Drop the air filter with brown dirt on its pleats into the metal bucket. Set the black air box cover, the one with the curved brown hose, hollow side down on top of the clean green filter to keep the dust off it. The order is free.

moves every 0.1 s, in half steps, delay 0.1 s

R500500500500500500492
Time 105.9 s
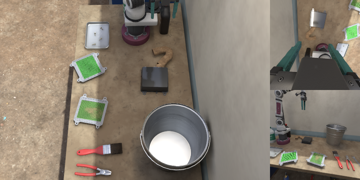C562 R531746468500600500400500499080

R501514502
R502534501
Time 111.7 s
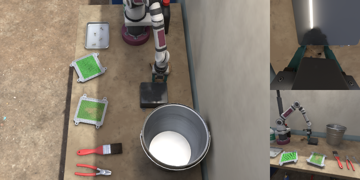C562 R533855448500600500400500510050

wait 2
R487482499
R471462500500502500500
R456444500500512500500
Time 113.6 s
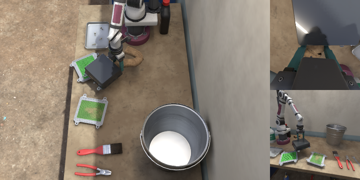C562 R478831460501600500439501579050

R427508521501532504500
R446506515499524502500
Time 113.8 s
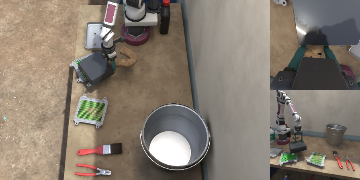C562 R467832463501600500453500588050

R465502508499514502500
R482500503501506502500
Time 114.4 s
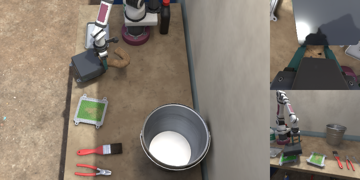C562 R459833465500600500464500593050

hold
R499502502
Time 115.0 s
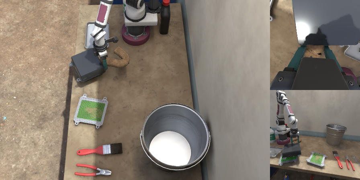C562 R458836468500600500464500593050

R489542534501502502500
R493534519
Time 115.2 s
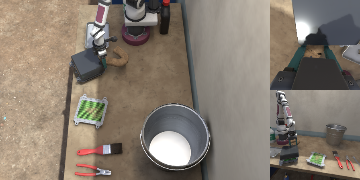C562 R457840472500600500464500593050

R498528507
R499524502500500500510
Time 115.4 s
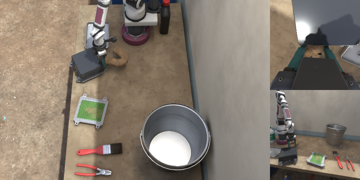C562 R456845475500600500464500593050

R500516500500500500509
hold
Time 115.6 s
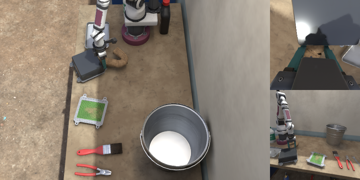C562 R456848476500600500464500593050

hold
hold
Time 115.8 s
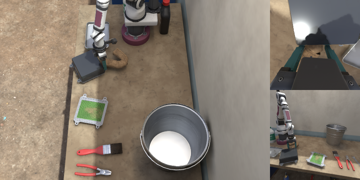C562 R456849476500600500464500593059

hold
R500478500
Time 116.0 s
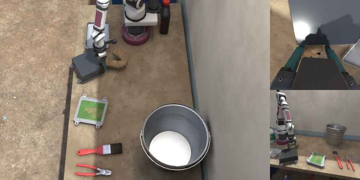C562 R456849476500600500464500593059

R500456500
R499434498500496500500
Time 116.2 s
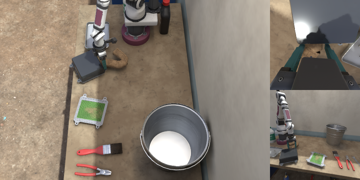C562 R456846476499600500464500593059

R499424490500488500500
R503438468500478500500
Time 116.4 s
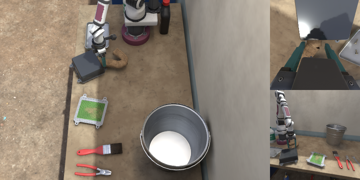C562 R456839475499600500462500593059

R506464448500470500481
R507486436499464498500
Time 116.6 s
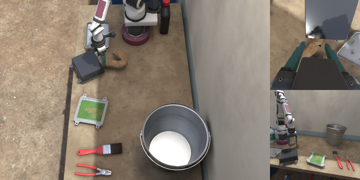C562 R456833471499600500454500589059

R507498431499462498500
R509504429500462500500
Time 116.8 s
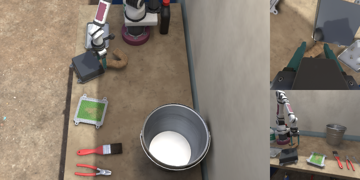C562 R457832464500600500443500582045

R509506429500464500500
R507508429499464498500
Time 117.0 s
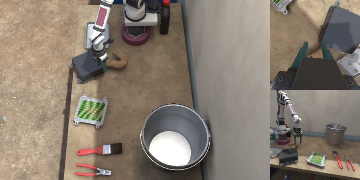C562 R457832459499600500434499575040

R507512429498462499500
R507518431498462501500
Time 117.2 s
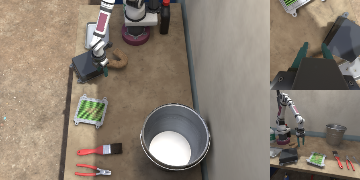C562 R458833451500600501425499566040

R508524433498462501500
R507530436498464499500
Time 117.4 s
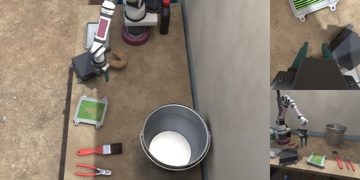C562 R459834444500600501417499555040

R505534438498464499500
R506534440498464499500
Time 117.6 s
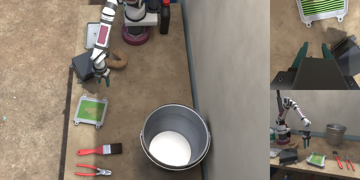C562 R460838436500600501409500541040

R505534446498466501500
R503526460498476501500
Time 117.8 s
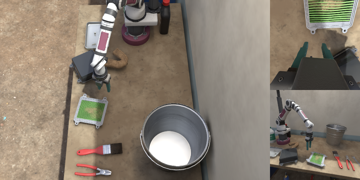C562 R460841431500600501405500532040

R503516474498486501500
R501508487498492499500
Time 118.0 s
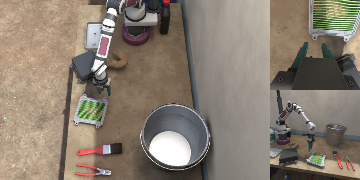C562 R460844426500600501402500521040

hold
R500500500498500501500
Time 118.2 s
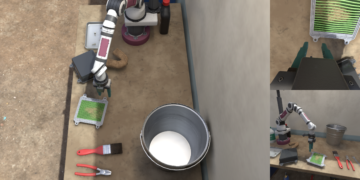C562 R460845425501600500402501519040

hold
hold
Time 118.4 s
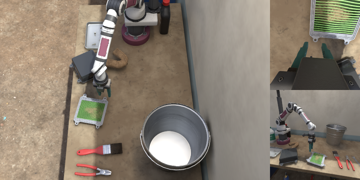C562 R461845425500600500402500519040

R498520499
R497538497
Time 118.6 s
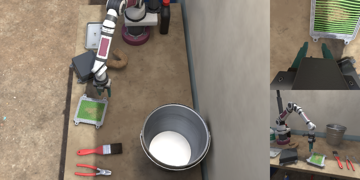C562 R461845425500600500402500519040

R497542497
R499536496
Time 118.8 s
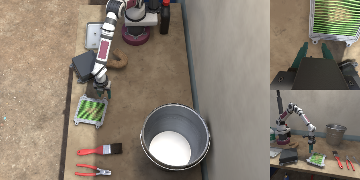C562 R460849425500600500402500519040

R499532496
R499528496
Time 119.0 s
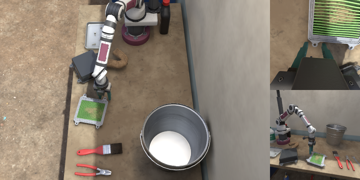C562 R460854424500600500402500519040

R499518498
hold
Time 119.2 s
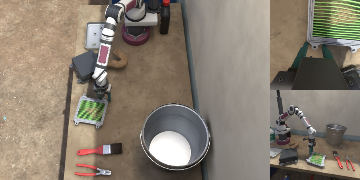C562 R460856424500600500402500519040

hold
R500500500500500500460
R500500500
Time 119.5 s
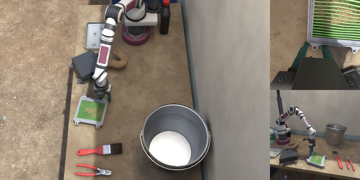C562 R460857424500600500402500519040

hold
hold
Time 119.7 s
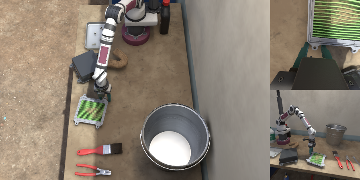C562 R460857424500600500402500519028

hold
hold
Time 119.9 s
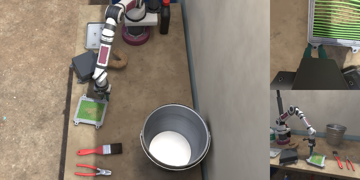C562 R460857424500600500402500519017

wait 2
R500478500
R499452498
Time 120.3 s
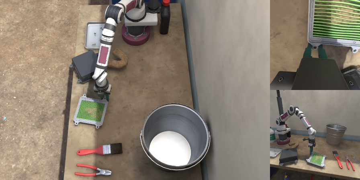C562 R460856424500600500402500519017

R499424498
R500404500
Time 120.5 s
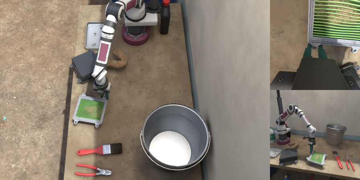C562 R460852424500600500402500519017

R507392496495504495500
R516390489490508488500
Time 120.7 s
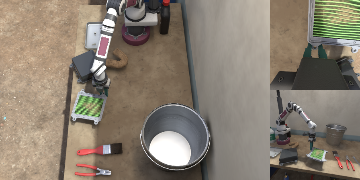C562 R460839424501600499402501519017

R527394484487510485500
R537396477487510483500
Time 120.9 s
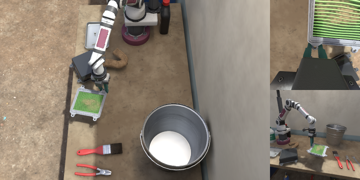C562 R462828422505600495403506523017

R546398472487510483500
R550400471487510483500
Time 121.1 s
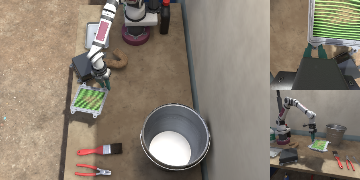C562 R466817420511599490404513526017

R552402471487510483500
R553404468485510484500
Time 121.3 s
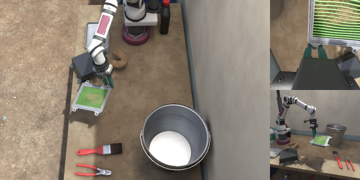C562 R472806417516598485406520529017

R555404468485510484500
R557404465485510484500
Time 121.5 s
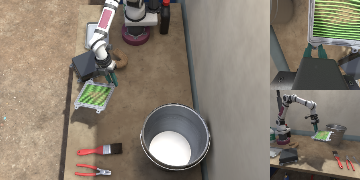C562 R478796414521596479409527531017

R559406465485510484500
R559408465485510484500
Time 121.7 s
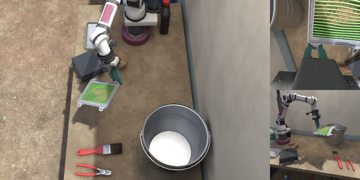C562 R482789411524594475411532532017

R560410464485510484500
R564412463485510484500
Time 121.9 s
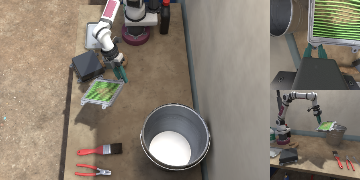C562 R490777406530590468415540534017

R570418459485510484500
R575426456485510484500
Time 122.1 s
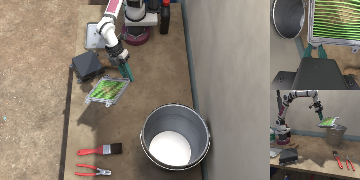C562 R495770404532587464418545535017

R584438451485510484500
R591452447485510484500
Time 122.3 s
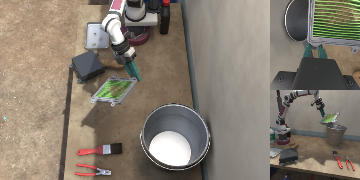C562 R505760398537583457423553536017

R595468446485510484500
R596480443485510484500
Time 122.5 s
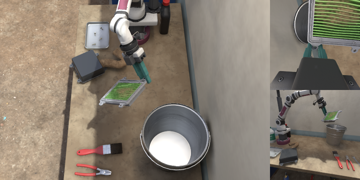C562 R515755392540578452428559536017

R598488443485512484500
R598492443483512484500
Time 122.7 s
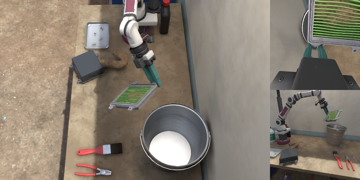C562 R523754388542575448431563536017

R598496443483510484500
R598498441485510484500
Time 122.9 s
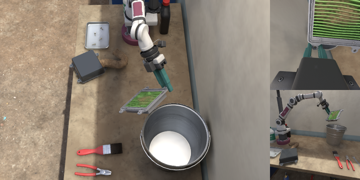C562 R536753381544568441438570535017

R599500440485510484500
R596500443483510484500
